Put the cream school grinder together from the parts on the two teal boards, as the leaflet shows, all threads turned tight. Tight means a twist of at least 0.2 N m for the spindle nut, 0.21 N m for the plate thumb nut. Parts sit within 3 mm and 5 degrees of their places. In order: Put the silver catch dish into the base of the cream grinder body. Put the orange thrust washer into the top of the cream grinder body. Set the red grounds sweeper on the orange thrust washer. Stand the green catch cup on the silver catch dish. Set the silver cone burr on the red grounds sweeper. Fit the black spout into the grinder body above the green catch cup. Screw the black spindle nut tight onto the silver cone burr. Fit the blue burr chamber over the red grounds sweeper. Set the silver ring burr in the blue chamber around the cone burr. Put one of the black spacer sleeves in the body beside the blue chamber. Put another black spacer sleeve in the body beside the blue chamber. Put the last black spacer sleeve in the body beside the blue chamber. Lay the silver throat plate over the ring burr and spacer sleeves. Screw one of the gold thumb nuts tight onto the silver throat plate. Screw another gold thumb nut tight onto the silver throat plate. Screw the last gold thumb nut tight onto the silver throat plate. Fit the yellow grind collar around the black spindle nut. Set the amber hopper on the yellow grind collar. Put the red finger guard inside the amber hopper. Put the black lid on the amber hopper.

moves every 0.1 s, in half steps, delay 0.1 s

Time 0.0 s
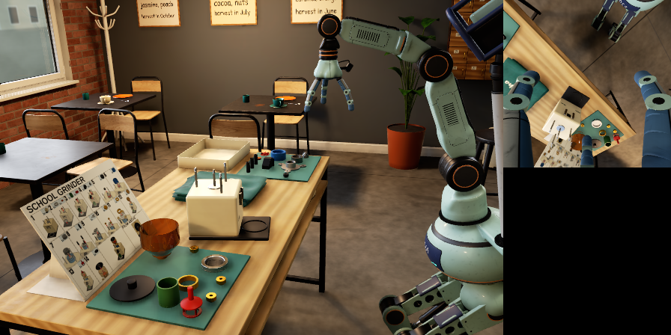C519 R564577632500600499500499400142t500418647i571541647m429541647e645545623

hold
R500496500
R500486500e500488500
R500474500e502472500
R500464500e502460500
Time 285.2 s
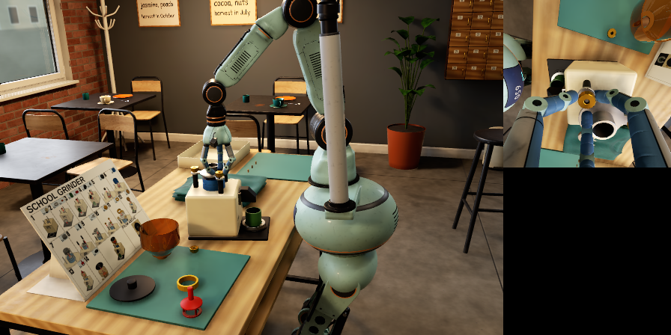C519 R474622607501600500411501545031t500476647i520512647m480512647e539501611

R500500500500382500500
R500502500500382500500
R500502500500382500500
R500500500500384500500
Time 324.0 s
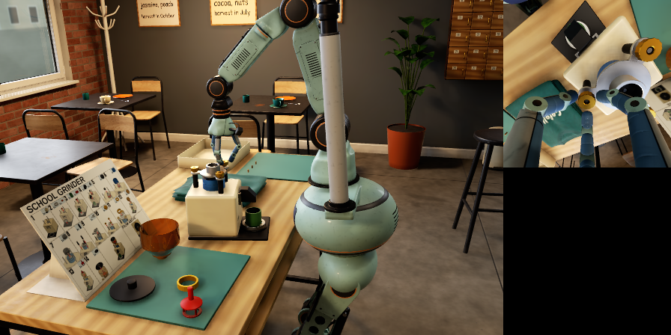C519 R476622633500600500409500458032t500476647i520512647m479512647e539501617

R500502500500384500500
R500500500500382500500
R500500500500384500500
R500500500502382500500
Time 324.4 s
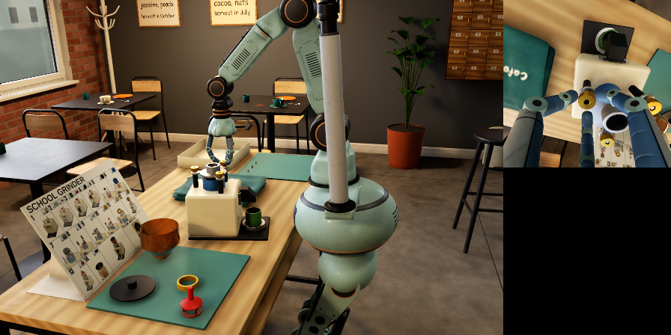C519 R476622633500600500464499407032t500476647i520512647m479512647e539501617

R500500500502382500500
R500500500500382500500
R500500500500382500500
R500500500500392500500t500506500i495497500m504497500
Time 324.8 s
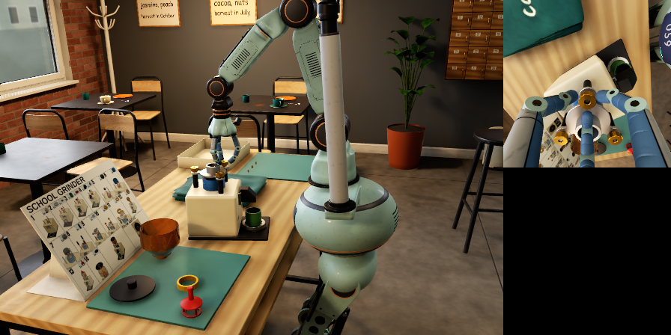C519 R476622633500600499551500414032t500476647i520512647m479512647e539501617

R500502500500432500500
Rt500506500m504497500
R500502500t500501500i499499500m505498500
R500502500t500506497i493495496m506497497
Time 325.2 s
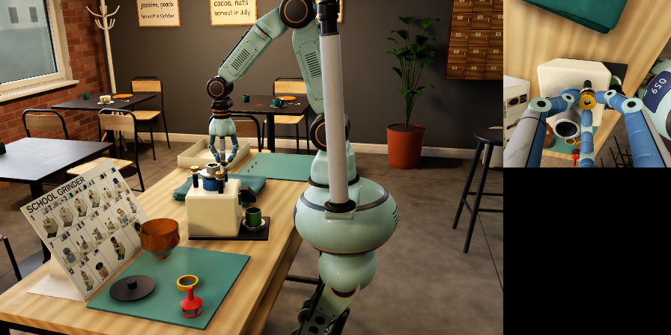C519 R476622633500600499587500451024t500480647i518511647m483510647e539501617

Rt500510495i487492493m512493494
Rt500514493i482489490m516491490
R500502500500508500500t500509496i488492494m511494494
R500502500500550500500t500510495i487492493m512493493
R500502500500594500500t500511495i486491492m513492493
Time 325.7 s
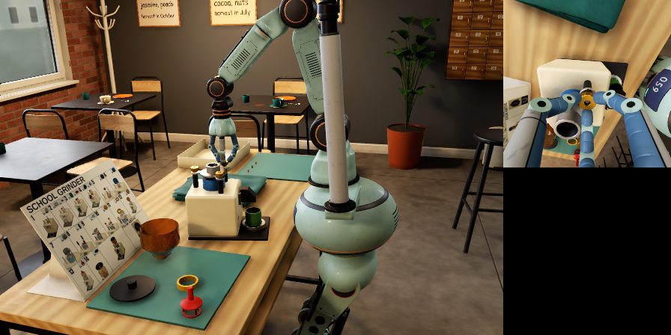C519 R476622634500600499583500445021t500482646i516509646m484510646e539501617

R500502500500614500500t500513494i484491491m515491492
R500502500500618500500
R500502500500620500500
R500502500500618500500t500510496i487494494m511492494
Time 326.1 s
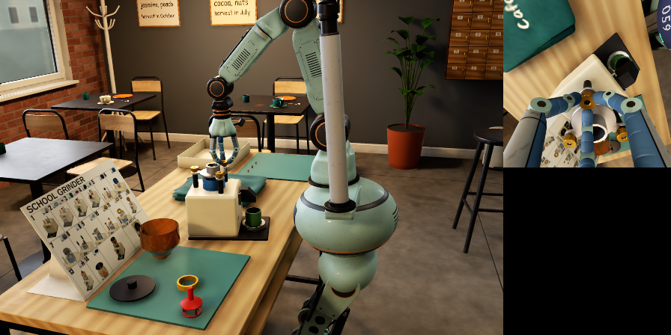C519 R476622634499600500514500401020t500482646i516509646m484510646e539501617

R500502500500620500500t500505498i492497497m505495497
R500502500500618500500i493497497m504496498
R500502500500620500500
R500502500500618500500
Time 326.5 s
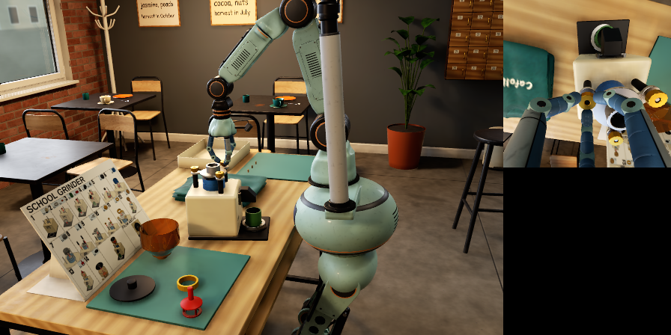C519 R476622634500600501424500435022t500481646i517509646m483510646e539501617

R498502500500620500500t500506497i491496496m507495496
R498502500500618500500t500507497i490495496m508494496
R498502500500618500500t500508496i489495495m509494495
R500502500500618500500t500510496i488494494m510494495
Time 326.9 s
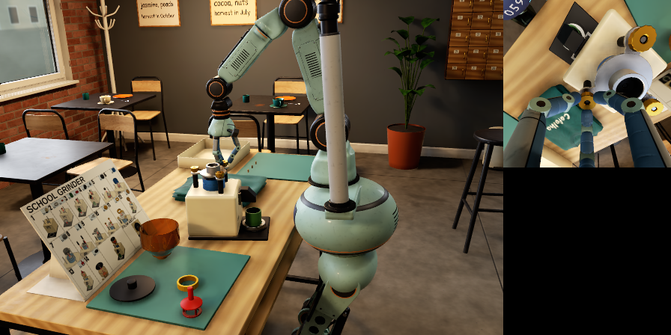C519 R476623634501600500402501519022t500481646i516509646m483509646e538502617

R500502500500618502500i487494494m511493495
R498502500500618502500
R498502500500616500500
R498502500500618500500
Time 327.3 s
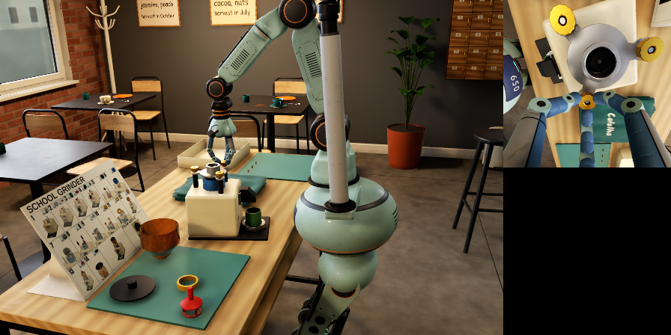C519 R476623634501600500453501588021t500482646i516509646m483509646e538502617

R500502500500620500500
R500502500500618500500
R500502500500618500500
R500502500500616502500t500507497i492496496m508495496
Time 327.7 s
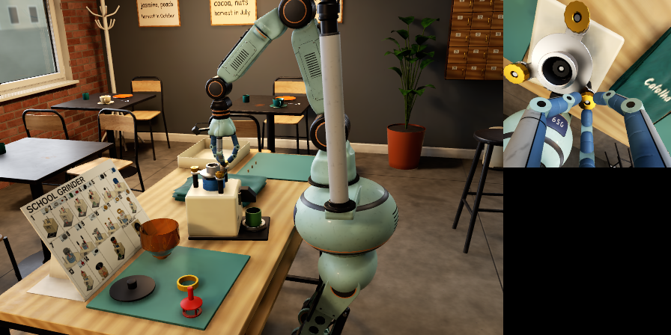C519 R476623633501600499529500596021t500482646i516510646m483509646e538502617

R500502500500618500500t500505498i494496497m506496497
R500502500500620500500
R500502500500618500500
R500502500500610500500t500504499i495498498m504496498
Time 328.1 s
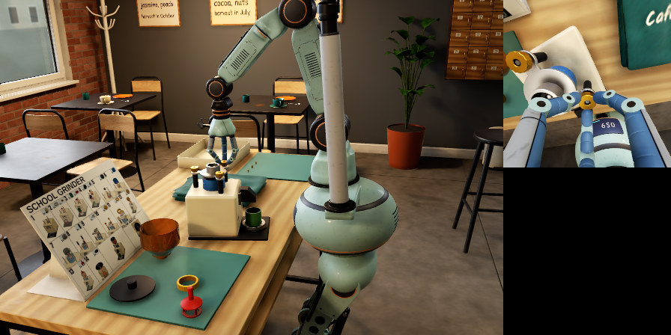C519 R476623633500600499596500527022t500481646i517509646m483510646e539502617

R500502500500568500500t500501499i498499499m501499499
R500502500500524500500t500499500i501501500m499501500
Rt500497500i502502500m497502500
Rt500497500i502502500
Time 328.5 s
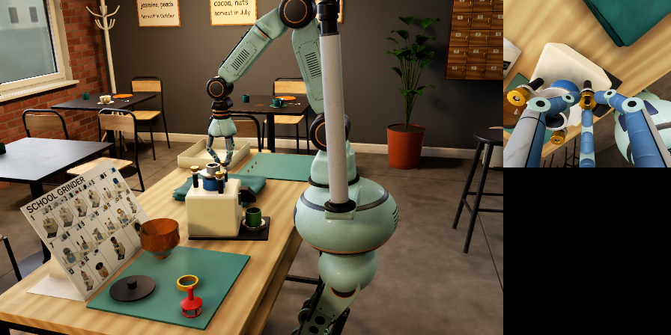C519 R476623633500600499600500496024t500480646i518510646m483510646e539502617

hold
Ri502501500
Rt500499500m499500500
R500500500500492500500t500499500
R500496500500450500500
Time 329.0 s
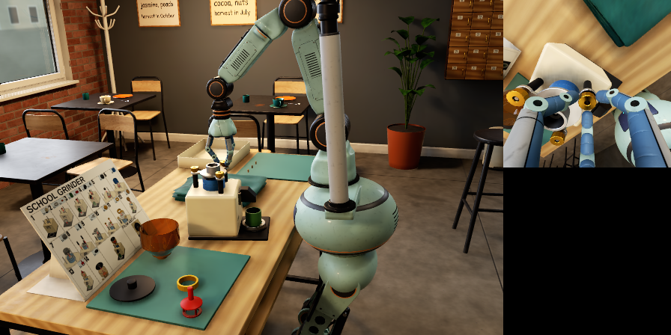C519 R476623633500600499600500499030t500477646i521512646m480512646e539502617

R500494500500406500500t500499500
R500496500500386500500
R500498500500382500500
R498500500500380500500
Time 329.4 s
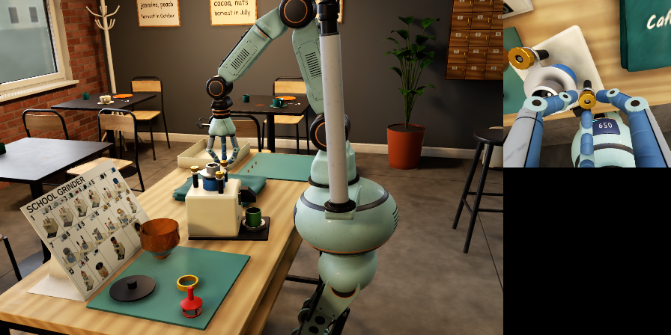C519 R476622633501600499572500570031t500476646i521512647m480512646e539502617

R498500500500382500500
R500500500500384500500
R500500500500380500500
R500500500500382500500
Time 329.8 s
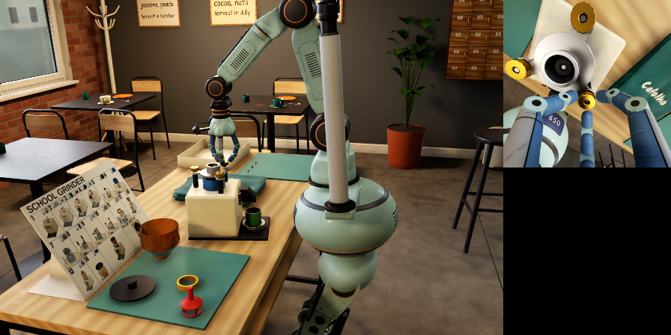C519 R476622634501600500490500600031t500476646i521512647m480512646e539502617

R500500500500382500500
R500500500500382500500
R500500500500382500500
R500500500500384500500
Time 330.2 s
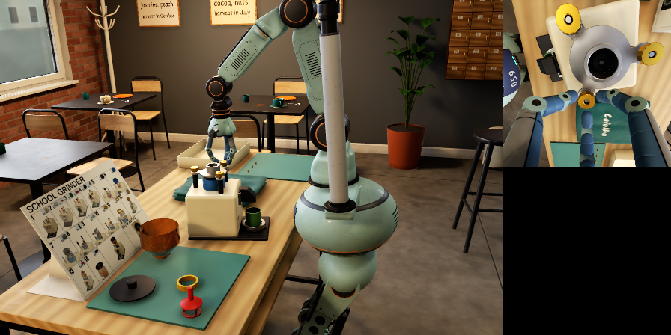C519 R476622634500600500416500555031t500476646i521512647m480512646e539501617

R500500500500384498500
R500500500500384498500
R500500500500384500500
R500500500500380500500
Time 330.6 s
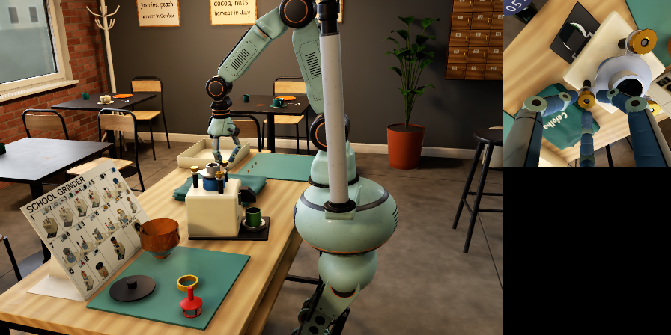C519 R476622634500600500405500470031t500476646i521512647m480512646e539501617

R500500500500380500500
R500500500500382500500
R500500500500384500500
R500500500500382500500
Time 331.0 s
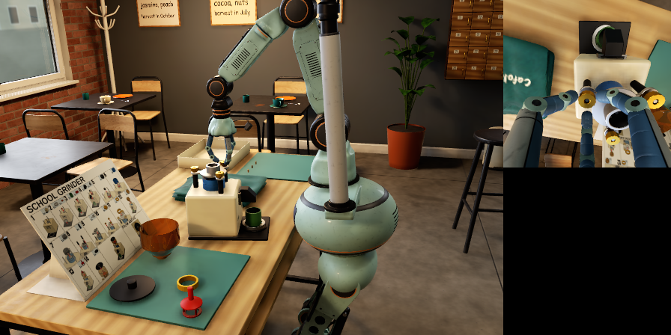C519 R476622634500600500454500411031t500476646i521512647m480512646e539501617

R500502500500384500500
R500500500500382500500
R502500500500382500500
R500500500500382500500
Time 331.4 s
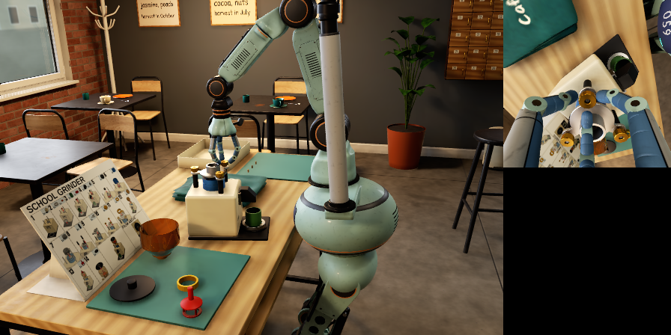C519 R476622633500600499550499414031t500476646i521512647m480512646e539501617

R500500500500390500500t500505500i496498500m503498500
R500502500500434500500
R500504500500476500500t500505500i496498500m503498500
Rt500505500i496497500m504498500
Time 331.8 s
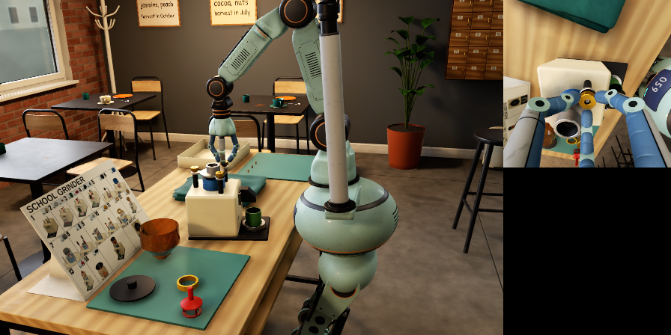C519 R476622633500600499587499451024t500480647i518510647m482510646e539502617

Rt500499500i500499500
Rt500503499i496498498m503499499
Rt500508497i490494495m508495496
R500502500500508500500t500513494i484491491m514492492
R500502500500550500500t500511495i486492493m512493493
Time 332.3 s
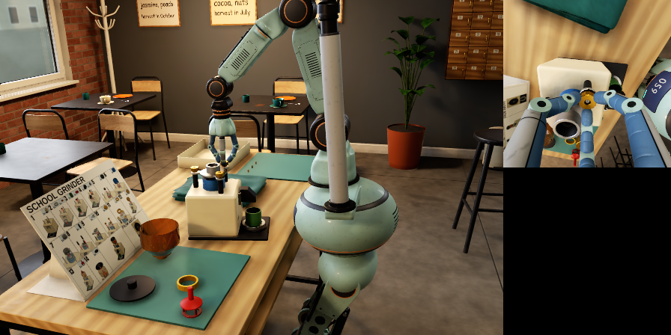C519 R476622634500600499586500449020t500482646i516509646m484509646e539502617

R500502500500594500500t500506497i493496497m506496497
R500504500500614500500t500502499i496498499m502497499
R498506500500620500500t500501500i495498498m503497498
R498506500500620500500i494497498m505497498
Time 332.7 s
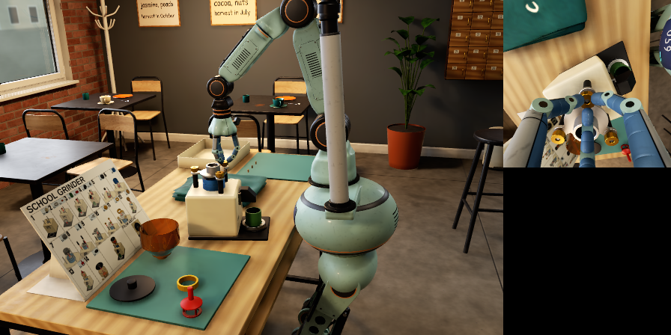C519 R476622634499600499536500407014t500487644i514507645m486509645e539501617

R498506500500618500500t500502499i493497497m506496497
R500506500500620500500t500503499i492496496m507495497
R500506500500620500500t500504498i491496495m507495496
R500506500500620500500t500505498i490495495m509494495
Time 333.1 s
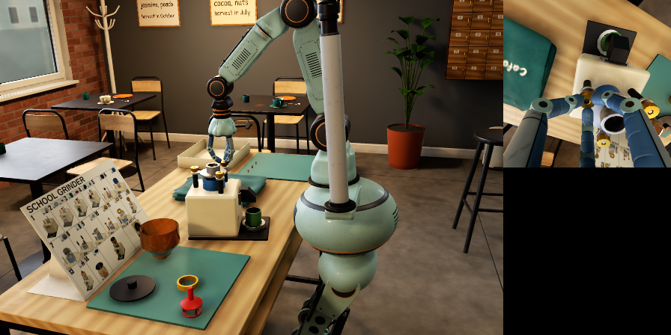C519 R476622633500600500440500420014t500486644i514507645m487509645e539501617

R500506500500620500500i489495495m510494495
R500506500498620500500t500506497i488494494m511493494
R500506500498620500500t500507497i487494493m512492493
R500506500500620500500
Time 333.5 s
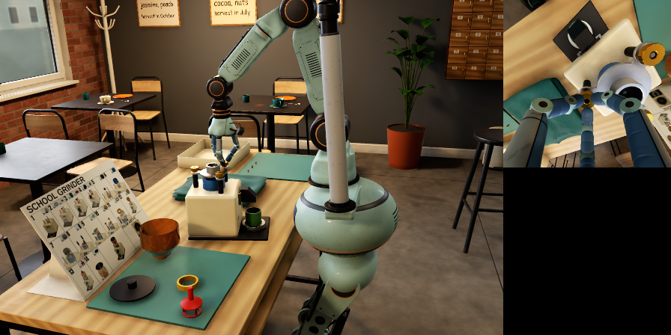C519 R476622634500600500401500485014t500486644i514507645m487508645e539501617

R500506500500620500500
R500506500500620500500
R500506500500618500500
R500506500500618500500
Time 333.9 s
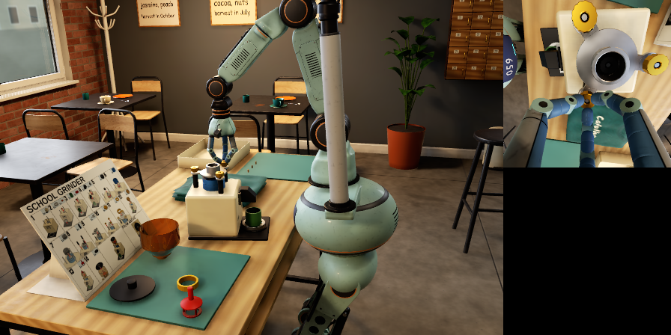C519 R476622634501600500426501568014t500486644i514507645m487508645e539502617

R500506500500620500500
R500506500500620500500
R500506500500620500500
R500506500500620500500
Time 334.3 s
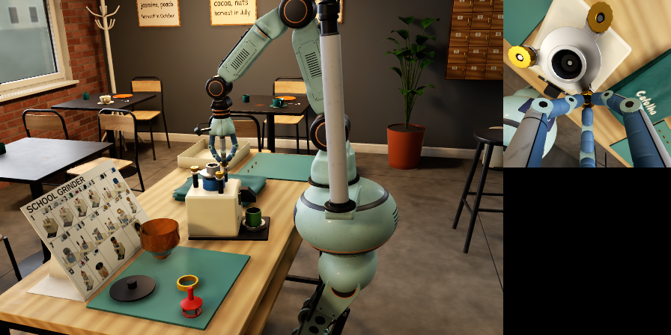C519 R476622634501600499516501599014t500486644i514507645m487508645e539502617

R500506500500622500500
R498506500500618500500
R498506500500620500500
R498506500502620500500
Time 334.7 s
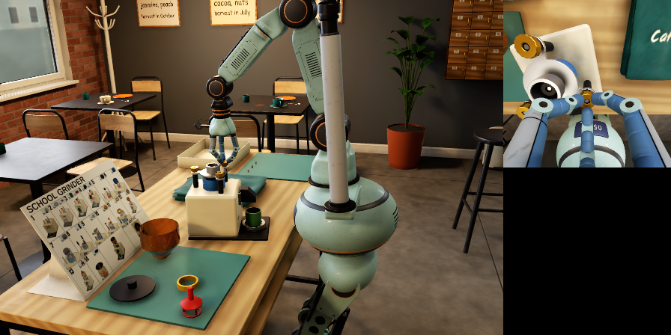C519 R476622634500600498587501549014t500487644i514507645m486508645e539502617

R498506500502612500500m512493493
R498506500500568500500t500503499i492496496m507495496
R498506500500526500500t500495501i500501500m499500500
Rt500490503i506504502m493503502
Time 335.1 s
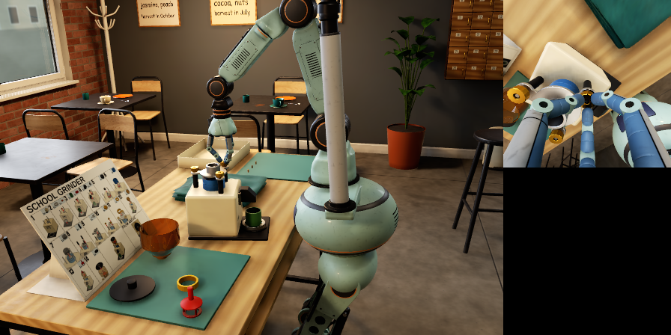C519 R476622634500600499600500498014t500487644i514507645m486509645e539501617

Rt500489503i507505502m492504502
Rt500489503i508506502m491504502
Rt500496501i506504501m493503502
Rt500499500i502501500m498501501
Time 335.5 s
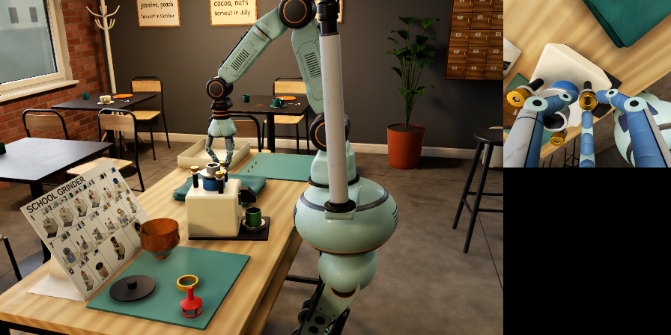C519 R476623634500600499600500497034t500475647i521513647m478513647e538502617

R502498500500492500500m501500500
R500496500500452500500i499499500
R500496500500408500500t500501500
R500496500500386500500m501499500
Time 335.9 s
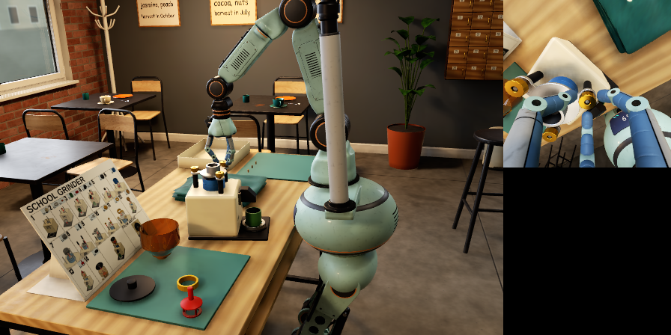C519 R476622634500600499598500522034t500475647i522512647m478513647e539502617

R500498500500382500500
R500500500500382500500
R500500500500382500500
R500500500500382500500
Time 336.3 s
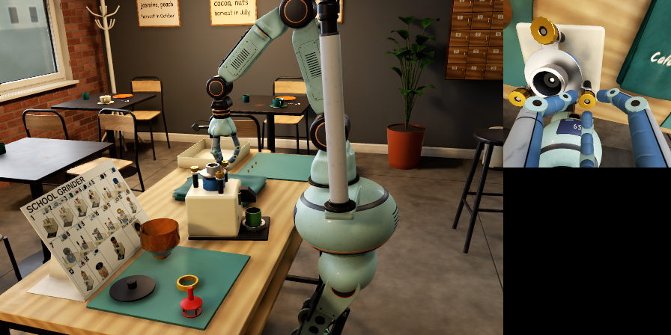C519 R476622634500600499544500590032t500476647i521512647m479512647e539501617

R500500500500384498500
R500500500500382498500
R500500500500382500500
R500500500500384500500
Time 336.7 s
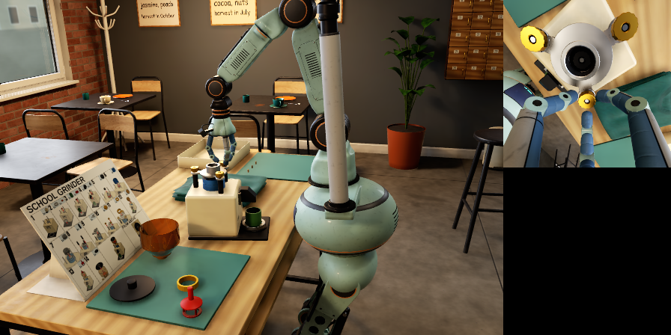C519 R476622634501600500449500586032t500476647i521512647m479512647e539502617

R500500500500382500500
R500500500500384500500
R500500500500384500500
R500502500500382500500
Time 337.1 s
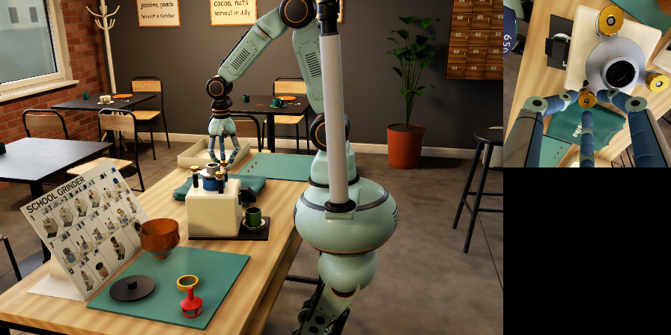C519 R476622634500600500401500514032t500476647i521512647m479512647e539501617

R500502500500382498500
R500500500500384498500
R500500500500384500500
R500500500500384500500
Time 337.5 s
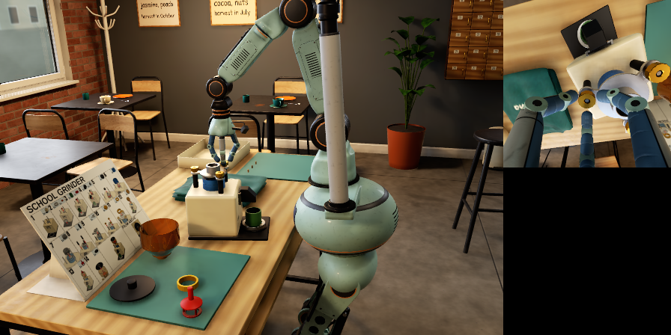C519 R476622634500600500426500432032t500476647i521512647m479512647e539501617

R500500500500380500500
R500500500500380500500
R500500500500390500500t500506500i495497500m505497500
R500502500500432500500
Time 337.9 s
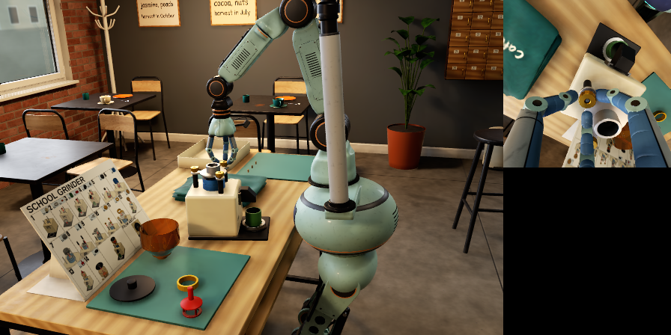C519 R476622634500600500495500400032t500476647i521512647m479512647e539501617

R500504500500476500500t500506500i495497500m505497500
Rt500501499i498499499m502499499
Rt500505498i494496497m506497497
Rt500506497i493496496m507496496
Ri493496497
R500500500500508500500
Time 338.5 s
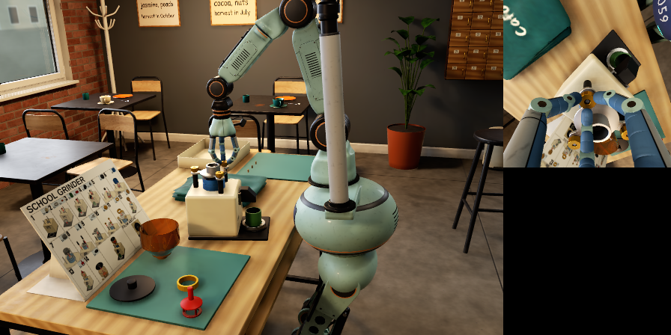C519 R476623634500600500515500401020t500482646i516509646m485509646e539501617

R500502500500546500500
R500502500500586500500
R500502500500606500500m504498499
R500502500500612500500
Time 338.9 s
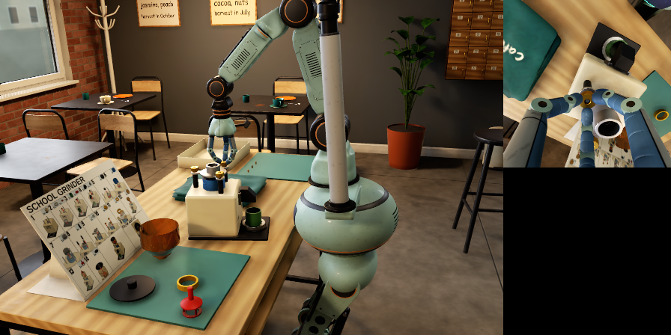C519 R476622634500600500462500407016t500485645i516508646m487508645e539501617

R500504500500612500500
R500504500500612500500i494498498m504497498
R500504500500610500500t500503499i493498497m505496497
R500504500500612500500t500503499i492498497m506496497
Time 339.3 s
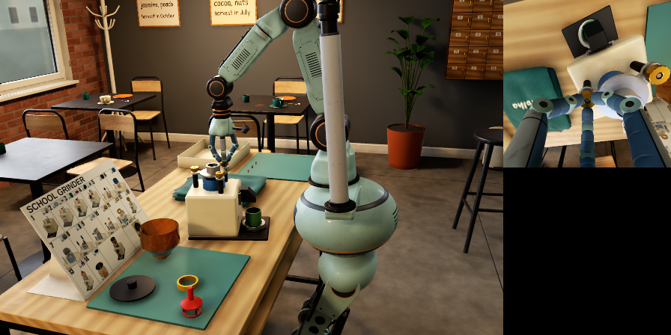C519 R476622634500600500406500466014t500486644i515506645m487508645e539501617

R500504500500610500500t500504498i491497496m507495496
R500504500500612500500t500505498m508494495
R500504500500610500500i489496495m510494495
R500504500500610500500t500506497i488495494m511493494
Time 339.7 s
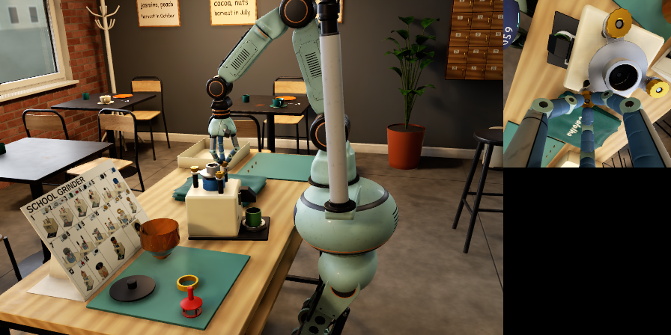C519 R476622634501600500411501546014t500487644i515506645m487508645e539501617

R500504500500612500500
R500504500500610500500t500508497i486494493m513492493
R500504500500612500500
R500504500500602500500t500508496
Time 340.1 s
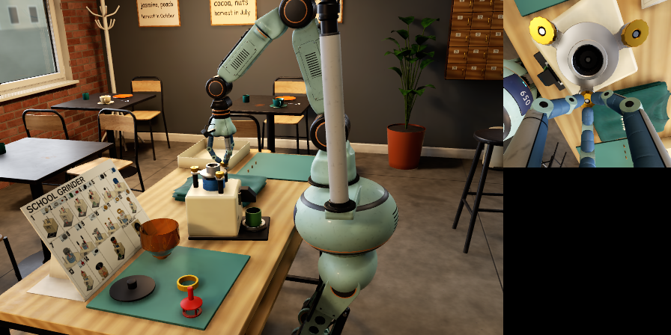C519 R476622634501600500474501597013t500487645i515506645m487508645e539502617

R498506500500566500500t500504498i490497495m508494495
Rt500495500i499502499m499499499
Rt500490502i505506501m492503501
R498504500500502500500t500489503i506507502m491504502
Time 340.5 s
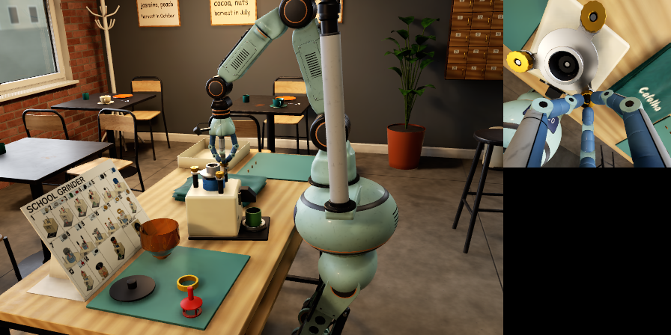C519 R476622634501600499503501600015t500485644i515507645m487509645e538502617

Rt500488503i508507502m490504502
Ri504502501m495502501
Rt500499500i501500500m499500500
R500502500m501500500
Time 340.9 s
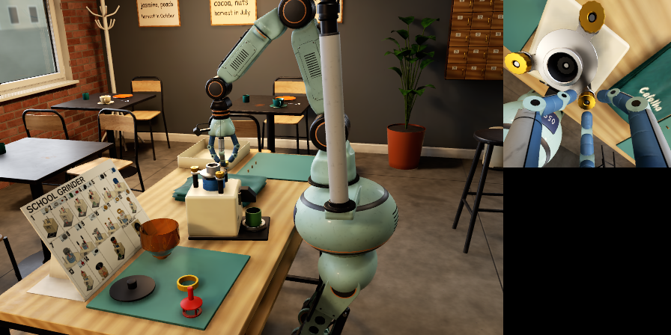C519 R476623634501600499503501600035t500474647i522513647m478512647e538502617

R500506500t500502500
R500510500
R500508500
hold
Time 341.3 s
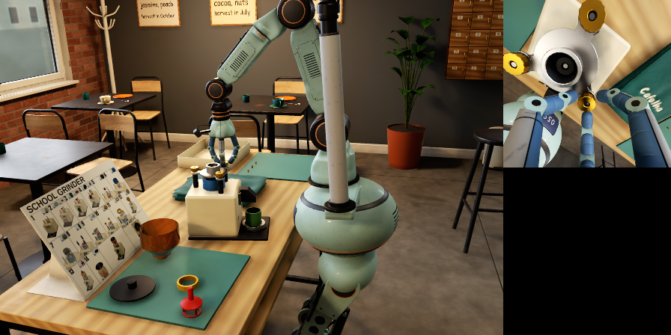C519 R476624634501600499504501600032t500476647i521512647m479512647e537502617

hold
Rt500505500i496498500m504497500
hold
Rt500505500i496498500m505497500
Rt500500499i496497500m504498500
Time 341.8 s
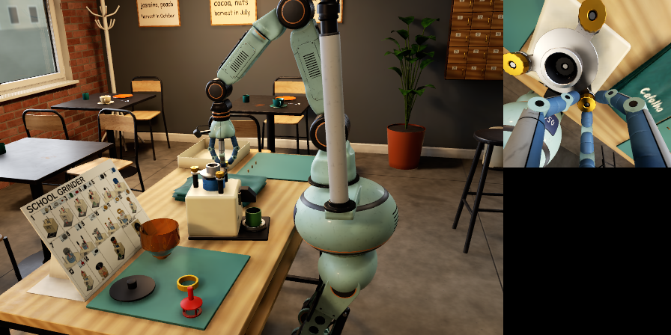C519 R476624634501600499504501600026t500479647i518511647m482510647e537502617

Rt500509496i490494495m511494494
Rt500518491i480488487m521488486
R500502500500504500500t500520490i478487485m523486484
R500500500500520500500t500519491i480488487m522487486
R500498500500538500500i479488487m522486486
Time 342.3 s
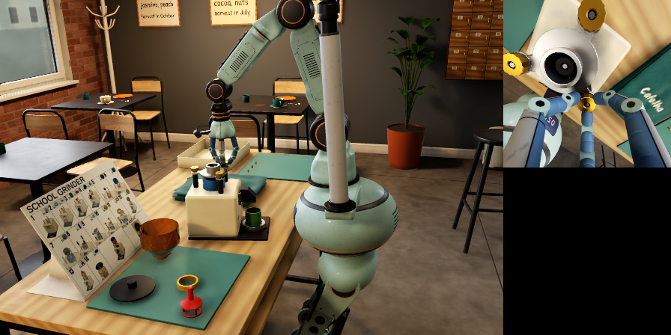C519 R476625634501600499505501600021t500481646i515509645m484509646e537502617

R500498500500548500500t500519490i478488486m522485485
R500498500500550500500i477490486
R500498500500550500500t500520490i475491485m521481484
R500498500500550500500t500522488i471491482m523478481
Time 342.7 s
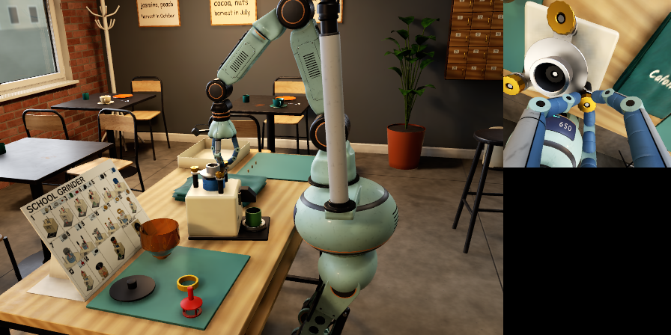C519 R476625634501600499541501591020t500482646i517505645m487513646e537502617

R500498500502548500500t500524486i468490479m525475478
R500498500502548500500t500525485i467490477m525474476
R500498500500550500500i467491478m524473477
R500498500500548500500t500524486m523472477
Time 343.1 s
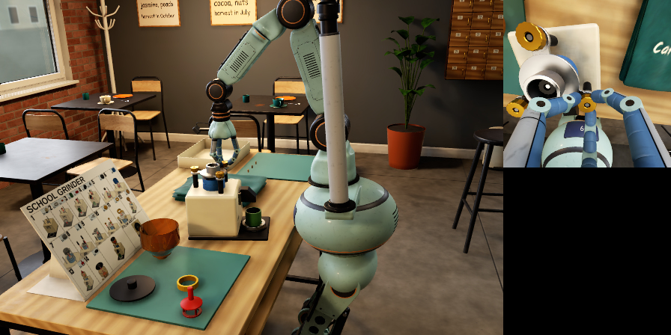C519 R476625634501600499568500574020t500482645i517505645m488514645e537502617

R500498500500530500500i466492478m523470477
hold
Rt501525486i465494478m523468476
hold
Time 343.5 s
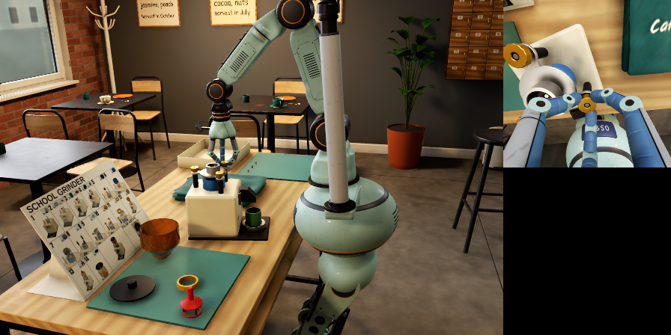C519 R476625634501600499582500557020t500482645i517504645m488514645e537502617

Ri465496479m522467476
hold
Rt501525486i465497479m521466476
R502496500
Rt501525486i466498480m520466476
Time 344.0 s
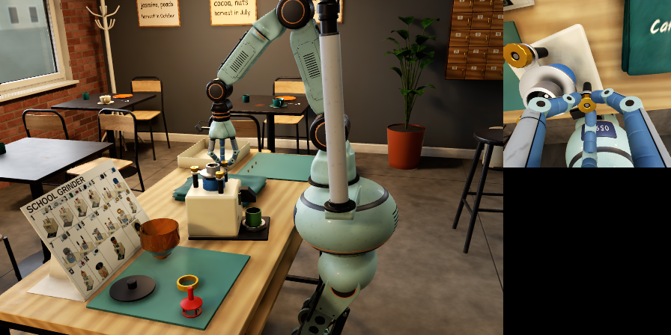C519 R476625634501600499582500557020t500482645i517505645m487514645e537502617

Rt501524486m520466476
hold
Rt501524486i466498480m520466476
R500496498500508500500t501525486i467498480m520465475
